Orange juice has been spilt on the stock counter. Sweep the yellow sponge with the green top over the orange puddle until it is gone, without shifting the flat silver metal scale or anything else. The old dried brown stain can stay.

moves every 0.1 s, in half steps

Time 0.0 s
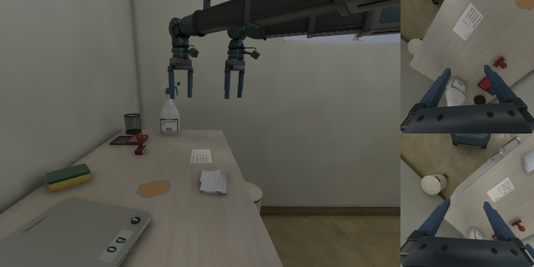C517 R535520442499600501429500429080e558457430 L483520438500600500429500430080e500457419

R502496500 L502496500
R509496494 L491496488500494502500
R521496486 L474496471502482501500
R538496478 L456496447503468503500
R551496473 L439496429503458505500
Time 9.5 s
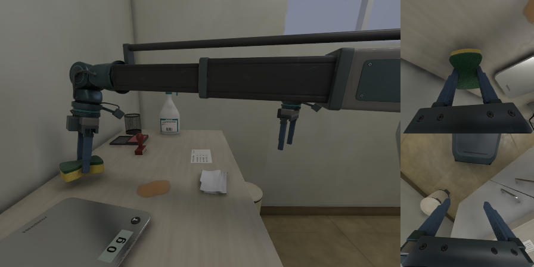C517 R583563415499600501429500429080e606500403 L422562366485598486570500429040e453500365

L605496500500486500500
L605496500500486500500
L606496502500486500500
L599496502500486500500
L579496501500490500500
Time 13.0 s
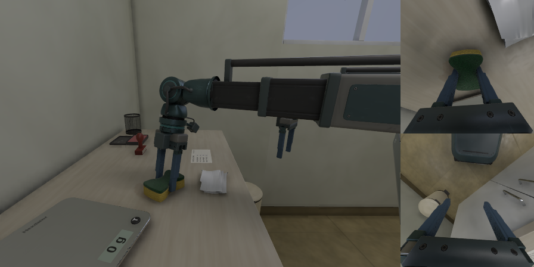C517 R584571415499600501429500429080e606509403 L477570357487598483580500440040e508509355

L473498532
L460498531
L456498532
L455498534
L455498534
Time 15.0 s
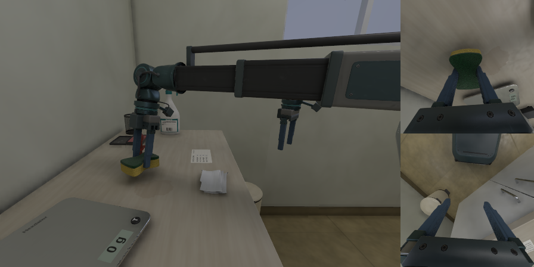C517 R584563415499600501429500429080e606500403 L457562373487598483580500440040e488500371

hold
hold
hold
L483496496500502500500
L461496491500506500500
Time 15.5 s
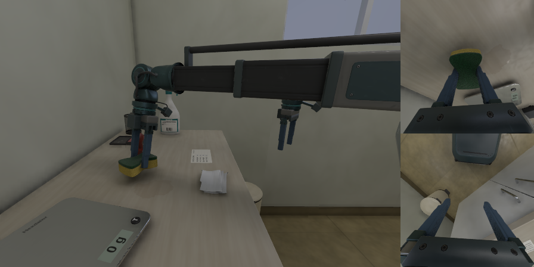C517 R584563415499600501429500429080e606501403 L455562372487598483580500439040e486501370

L437496487500508500500
L422496487500510500500
L414496487500512500500
L412496487500512500500
L414496485500510502500
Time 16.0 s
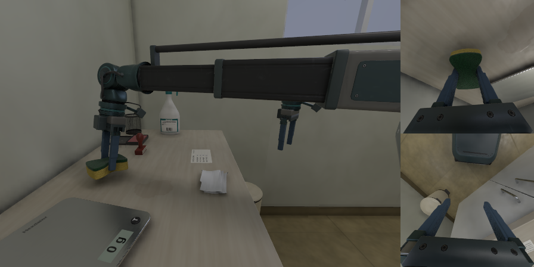C517 R584563415499600501429500429080e606501403 L433562369486598485573500432040e467501368

L414496485500510502500
L416496484500512500500
L418496486500512500500
L434496490500508502500
L453494493500506502500
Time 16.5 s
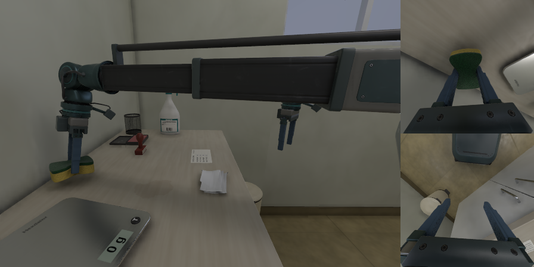C517 R583563415499600501429500429080e606501403 L412562366485598486567500426040e446501365

L479494497
hold
hold
L502496500
R502508500e498510500 L502506500e498510500
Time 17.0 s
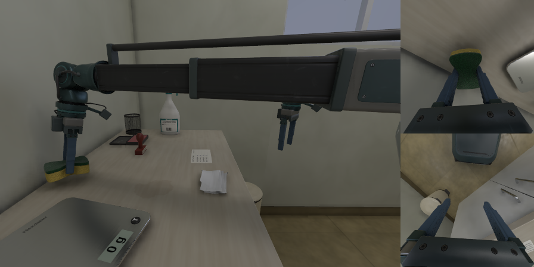C517 R584563415499600501429500429080e606501403 L410562366484598487566500425040e443501365

R502524500e498526500 L502522500e498526500
R502534500e498536500 L502532500e498536500
R502532500e498534500 L502530500e498534500
R502520500e498522500 L504518499e498522500
hold
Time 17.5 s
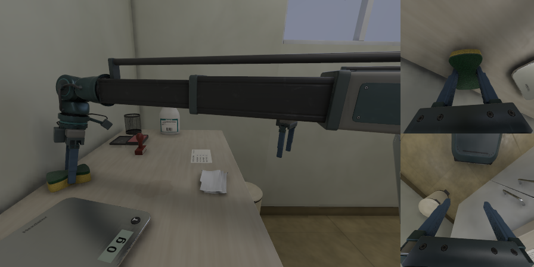C517 R583571415499600501429500429080e606508403 L410570366484598487566500425040e443508364

hold
R502496500
hold
L502496500500500500540
hold
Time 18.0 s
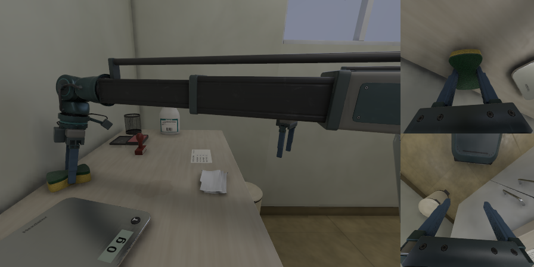C517 R584571415499600501429500429080e606508403 L410570366484598487566500425040e443508364

hold
hold
hold
hold
hold
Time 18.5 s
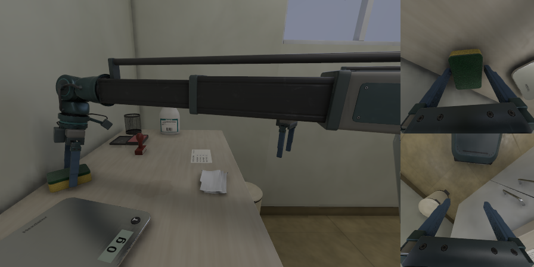C517 R583571415499600501429500429080e606508403 L410570366484598487566500425080e443508364

hold
hold
hold
R502492500 L502490500
R502482500e498484500 L502480500e499484502
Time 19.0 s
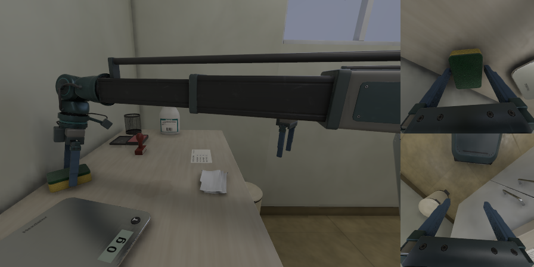C517 R583570415499600501429500429080e606508403 L410569366484598487566500425080e443508364

R502466500e498470500 L502464500e499470502
R502452500e498460500 L502450501e500460502
R502442500e498454500 L502440501e503454505
R502440500e498456500 L502438500e503456505
R502440500e499456502 L502440500e500456502
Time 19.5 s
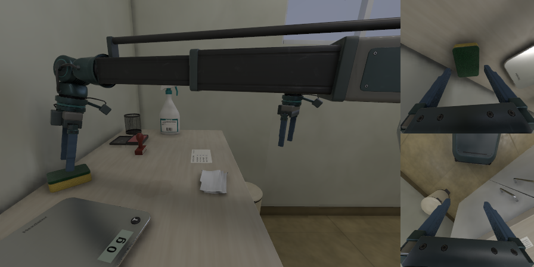C517 R583558415499600501429500429080e606497403 L410557366483598486566500425080e444497365

R504442499e499456502 L502440500e500456502
R504440499e499456502 L502440500e500456502
R502440500e499456502 L502440500e500456502
R502442500e497456503 L502442500e498456500
R502450500e497456503 L504450499e496456499
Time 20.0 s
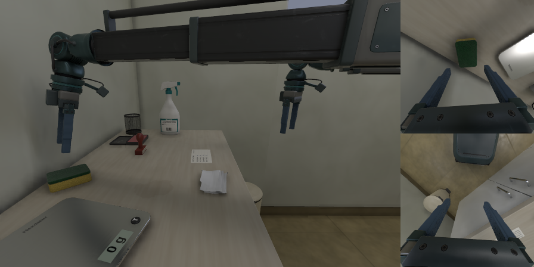C517 R584546415499600501429500429080e606484403 L410545366484598486566500425080e444484365

R502464500e499468502 L504464499e495468497
hold
hold
hold
hold
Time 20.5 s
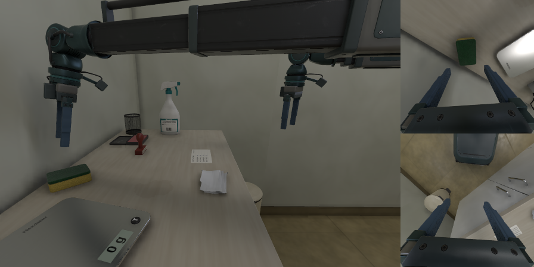C517 R583543415499600501429500429080e606480403 L410542366484598487566500425080e443480364

hold
L502496500
hold
hold
hold
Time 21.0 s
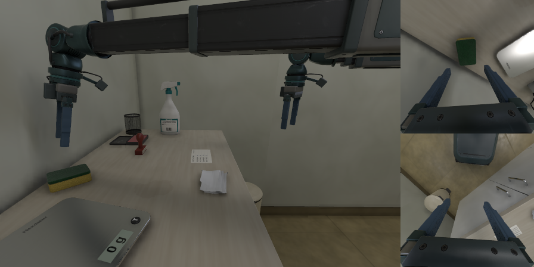C517 R583543415499600501429500429080e606480403 L410542366484598487566500425080e443480364

hold
hold
hold
hold
hold
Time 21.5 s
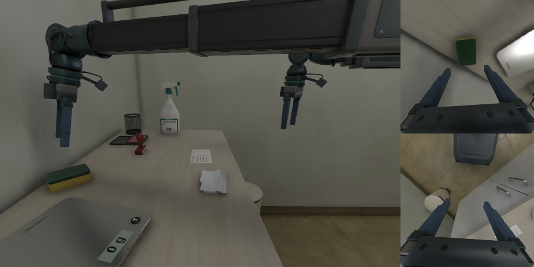C517 R583543415499600501429500429080e606480403 L410542366484598487566500425080e443480364

hold
hold
hold
hold
hold
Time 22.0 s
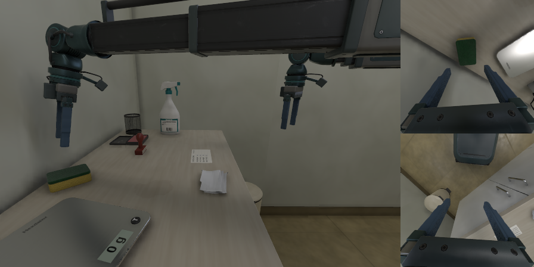C517 R583543415499600501429500429080e606480403 L410542366484598487566500425080e443480364

done
